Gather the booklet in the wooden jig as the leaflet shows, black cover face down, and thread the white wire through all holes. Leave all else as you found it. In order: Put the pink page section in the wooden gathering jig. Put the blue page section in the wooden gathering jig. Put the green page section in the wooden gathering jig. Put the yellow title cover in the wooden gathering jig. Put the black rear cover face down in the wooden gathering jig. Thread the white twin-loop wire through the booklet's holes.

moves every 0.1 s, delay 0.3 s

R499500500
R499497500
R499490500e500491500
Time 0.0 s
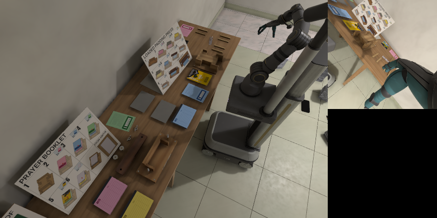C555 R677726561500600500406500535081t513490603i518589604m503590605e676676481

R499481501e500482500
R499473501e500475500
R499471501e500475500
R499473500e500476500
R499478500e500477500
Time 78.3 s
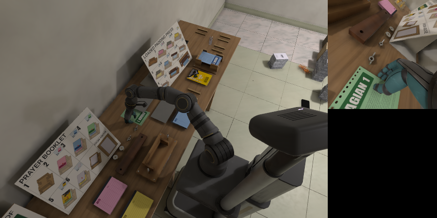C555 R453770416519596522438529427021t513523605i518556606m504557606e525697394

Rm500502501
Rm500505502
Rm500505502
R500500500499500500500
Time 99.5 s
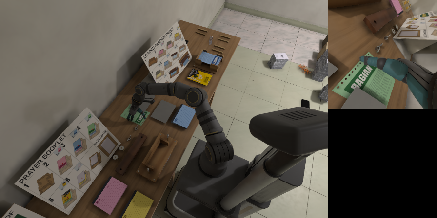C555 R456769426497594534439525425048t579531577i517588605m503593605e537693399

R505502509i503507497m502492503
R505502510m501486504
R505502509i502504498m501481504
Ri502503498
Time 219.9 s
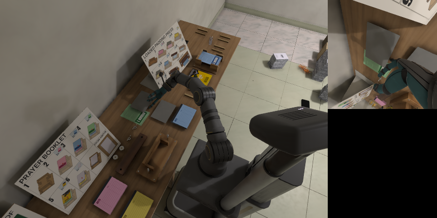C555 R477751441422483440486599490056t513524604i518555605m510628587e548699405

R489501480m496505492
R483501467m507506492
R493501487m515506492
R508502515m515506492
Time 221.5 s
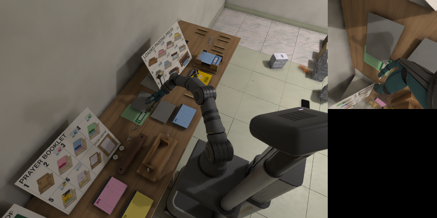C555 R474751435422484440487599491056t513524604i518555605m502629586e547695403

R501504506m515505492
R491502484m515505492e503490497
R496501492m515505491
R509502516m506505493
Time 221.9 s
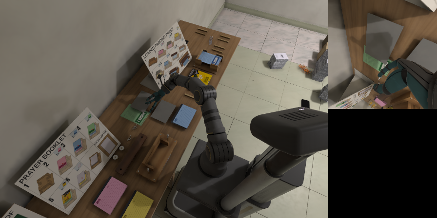C555 R475751436422484440487599490056t513524604i518555605m498628585e547695403

R503503509m496501501
R492502485m485498505
R496501492m485498504
R509501516m485500500
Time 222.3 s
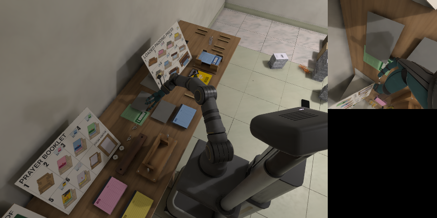C555 R475751435422483440487599490056t513524604i518555605m514629583e548695403

R503502506m485500499
R491500483m494502496
R496499491m504506492
R508501514m512506492
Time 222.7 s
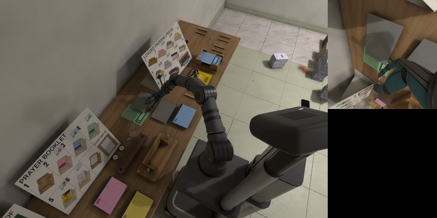C555 R475751435421484440487599491055t513524604i518555605m504627588e548695404

R500502505m515505492
R491501484m515505492
R496501492m513505492
R509502516m502506492
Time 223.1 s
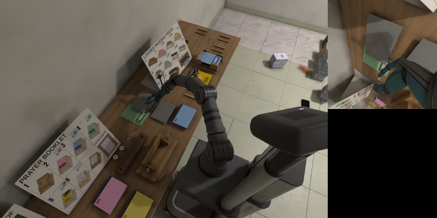C555 R476751436422484440487599490055t513524604i518555605m500628587e548695403

R503502509m489506492
R491501485m485506492
R496501492m485505492
R509501516m485505491
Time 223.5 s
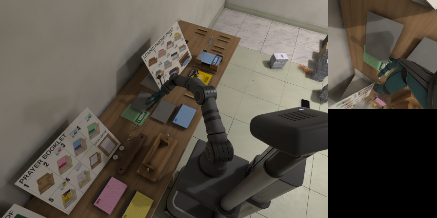C555 R475751436422483440487599490055t513524604i518555605m515628586e548695403

R503503506m485504494
R492501484m491501499
R496501491m501498504
R508502514m511497505
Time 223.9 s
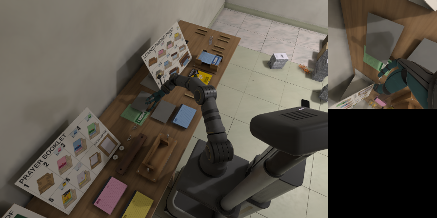C555 R475751435422484440487599490056t513524604i518555605m503628585e548695403

R500503505m515496505
R491500483m512500500
R496499491m502502497
R509499516m495503497
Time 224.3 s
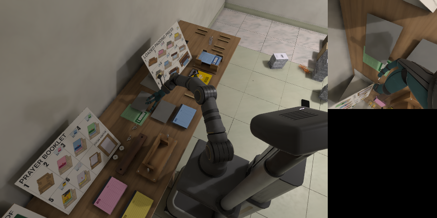C555 R476751437422484440487599491055t513524604i518555605m498627588e548695403

R502501507m485502497
R491500484m485504495
R496500491m486505492
R510501518m492506492
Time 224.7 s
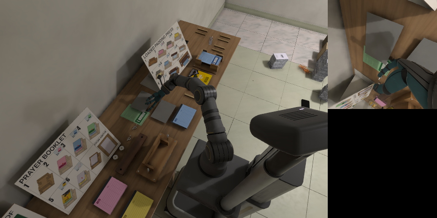C555 R475751436421484440487599490055t513524604i518555605m507627587e548695403

R513503525m494504493
R510502517m507506492
Rm515506492
Rm515506492
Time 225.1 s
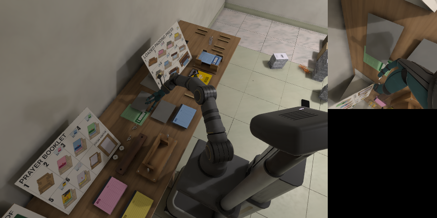C555 R475751437422484440487599491056t513524604i518555605m494628586e548695403

Rm515506492
Rm515504493
R502502502500499504500m511501498
R504502503500498508500m503499502
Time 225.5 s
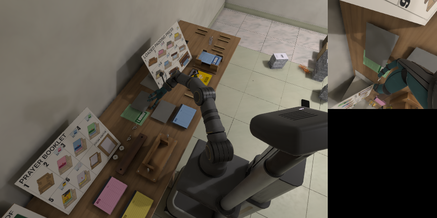C555 R478751441422483440487599489056t513524604i518555605m501628585e548699405

R506502503500497511500m491497505
R507501502499496511500m485497505
R506500502499496511500m485500501
R506501502499496511500m495503497
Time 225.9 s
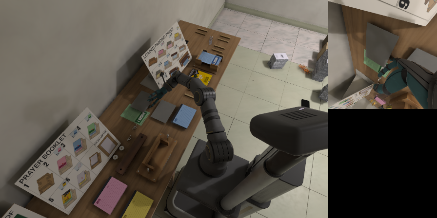C555 R478751441423479439483598489055t513524604i518555605m515627586e549701405

R506501502499496511500m502503496
R506501502499496510500
R504502501499498507500m503503496
R500503497
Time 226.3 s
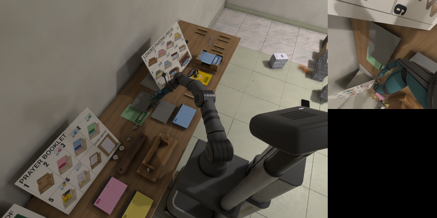C555 R481751442430468436470594486055t513524604i518555605m499627588e550708407

R489502481
R482500468m500504495
R493500488m500506492
R509500515
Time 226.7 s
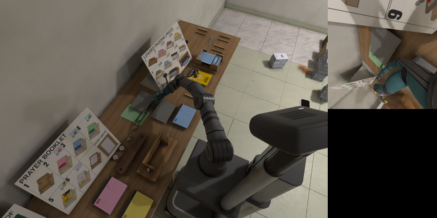C555 R483752442435461434461591484055t513524604i518555605m503627588e550714408

R502502506m496506492
R491501484m496505492
R496501492m496505492
R508502515m495505492
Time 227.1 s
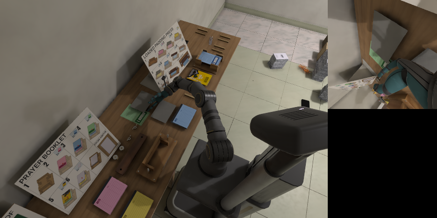C555 R481752438435461434461591484056t513524604i518555605m505628587e550709408

R502503506m493503495
R492502484m497504494
R497501492m501505495
R508502515m504501500
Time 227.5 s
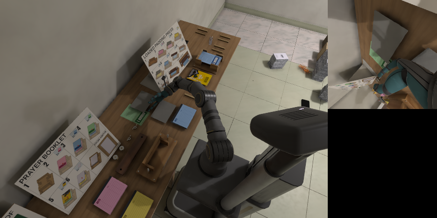C555 R480751437435461434461591485056t513524604i518555605m503629585e550709408

R501503505m503497504
R491501484m504499502
R496499492m503500501
R508500515m499501499
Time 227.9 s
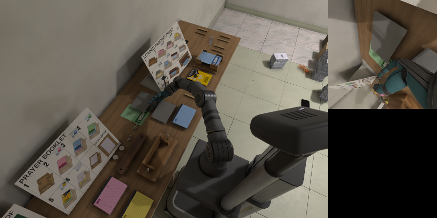C555 R480752437435461434461591485056t513524604i518555605m502629585e550709408

R501501506m493500499
R491500484m494504495
R496499492m494506492
R509501515m499506492
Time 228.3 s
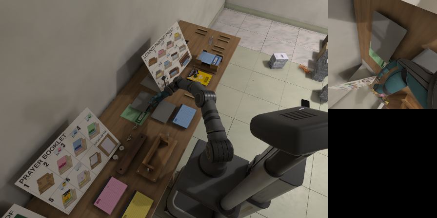C555 R481752438435461434462591484055t513524604i518555605m507628588e550709408

R502503505m497505492
R492502484m500505492
R496501492m502506492
R508501516m502506492
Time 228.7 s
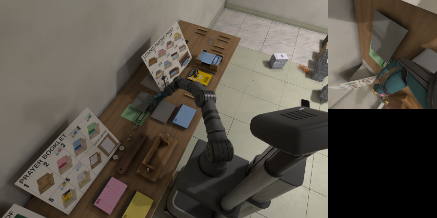C555 R480752438435461434461591484056t513524604i518555605m502628587e550709408

R501503506m499505492
R492502484m499505492
R497501492m497505492
R509502516m495505492
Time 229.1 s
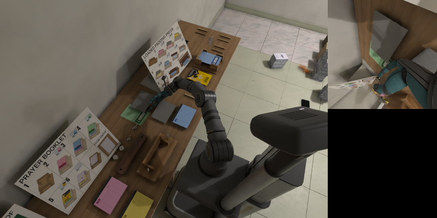C555 R480752438435461434461591484056t513524604i518555605m504629586e550709408

R502503506m490505492
R491502484m492505492
R496501492m495505492
R509502515m499506492
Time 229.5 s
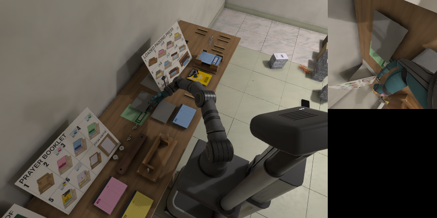C555 R480752438436461434461591484056t513524604i518555605m504629586e550709408

R502503505m500506492
R492502484m505506492
R496501492m509505492
R508502515m508505492
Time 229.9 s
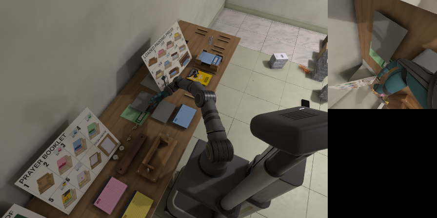C555 R480752438436461434461591484056t513524604i518555605m499628587e550709408

R501503506m504504493
R490501482m499504494
R486501473m492505494
R491501483m485502498
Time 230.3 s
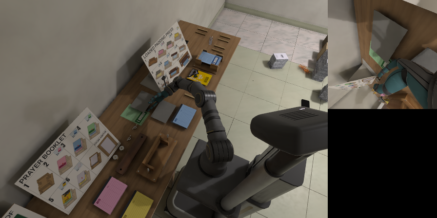C555 R480752438435461434461591484056t513524604i518555605m508629585e550709408

Rm485496507
Rm485495508
Rm485494507
R496503495m485493508
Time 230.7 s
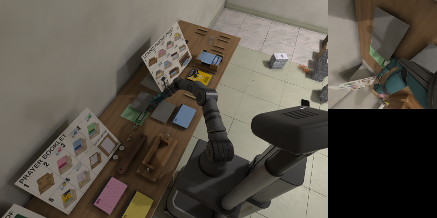C555 R479751434434463434462591487057t513524604i518555605m513630582e551703407

R504502511m485493507
R513502527
R515501526m485498500
Rm497503496
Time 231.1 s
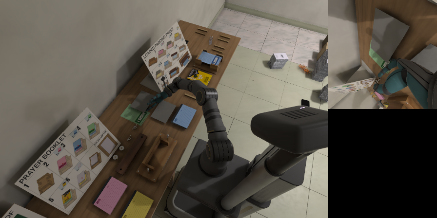C555 R479752434434465434463592489056t513524604i518555605m512628586e551702406

Rm505505495
Rm508504497
Rm507503497
Rm508504496
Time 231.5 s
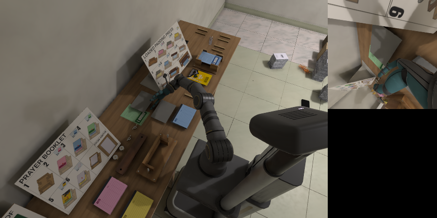C555 R483752442435462434462591485054t513524604i518555605m495625589e550714408

Rm509505494
R493500491m507505493
R481501472m503506492
R483501476m496505492
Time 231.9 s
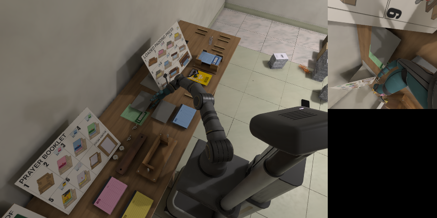C555 R483752442435461434461591484055t513524604i518555605m504628587e550714408

R501501505m487505492
R507502515m485505492
R496502493m485505492
R492502484m487504491
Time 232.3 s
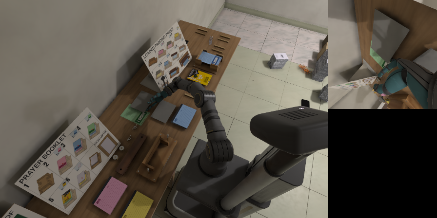C555 R479752436435461435461591484056t513524604i518555605m512629585e550707407

R504502506m492505492
R506504511m496505492
R495502491m504505492
R492502484m514506492
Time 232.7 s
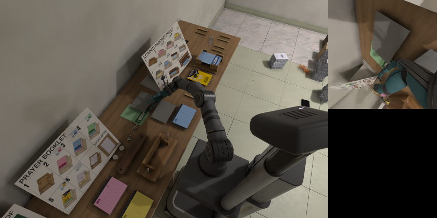C555 R479751437435461435461591485056t513524604i518555605m500629585e550707407

R504502507m515506492
R505503513m515505492
R494502492m513504492
R491501483m504505492
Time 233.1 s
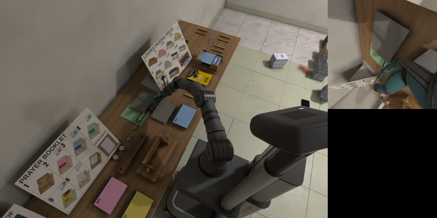C555 R479751437435461435461591484056t513524604i518555605m499629586e550707407

R504501506m491506492
R509501516m485504494
R496502494m485503496
R491501484m485503496
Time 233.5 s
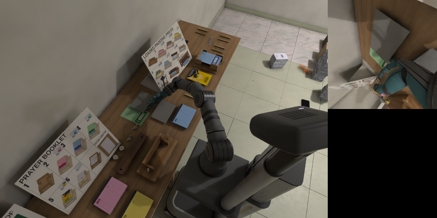C555 R479752436436461434461591484056t513524604i518555605m517629584e550707407

R504501506m485500500
R507503513m485495505
R496502492m490495505
Rm504498503
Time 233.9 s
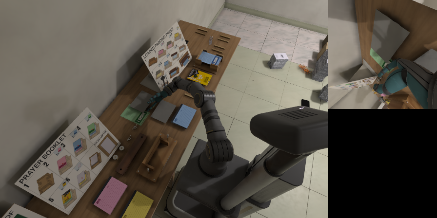C555 R479751436435461435461591485056t513524604i518555605m505629584e550707407

R504499506m513503499
R503502510m515502498
R493501491m515503496
R491500484m514505492
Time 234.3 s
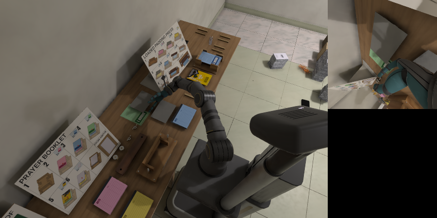C555 R479752437435462434461591485055t513524604i518555605m492626588e550707407

R504499507m507505492
R508500515m494506492
R496501493m485506492
R492501484m485506492
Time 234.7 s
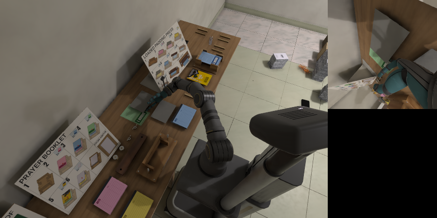C555 R478752436435461434462591484056t513524604i518555605m513628587e550707407

R504501506m485505492
R508502513m485505492
R496502492m486504491
R492501484m495505492
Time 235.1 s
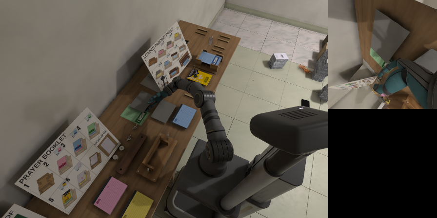C555 R479751436435461434461591485056t513524604i518555605m507629586e550707407

R504501507m504505492
R505504511m511505493
R495502491m515505493
R492501484m515504495
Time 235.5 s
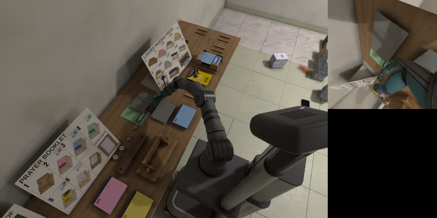C555 R479751437435462434461591485056t513524604i518555605m496629585e550707407

R504501507m512500499
R507502515m502496506
R495501493m491495508
R491500484m485496507
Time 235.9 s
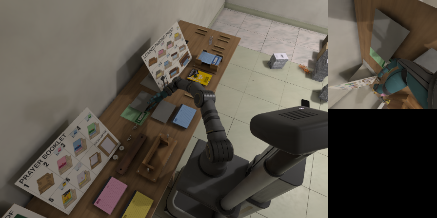C555 R479752436436461434461591484056t513524604i518555605m509629584e550707407

R504499507m490501499
R509500517m497504496
R497500493m501504495
R491500483
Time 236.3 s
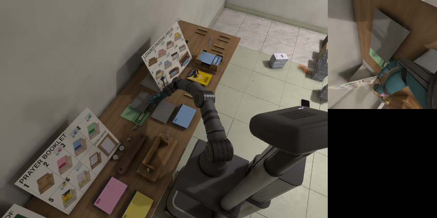C555 R478752436436461434461591484054t513524604i518555605m509625590e550707407

R504499506m501504495
R511501523m498503495
R511501521m497504494
Rm497505493
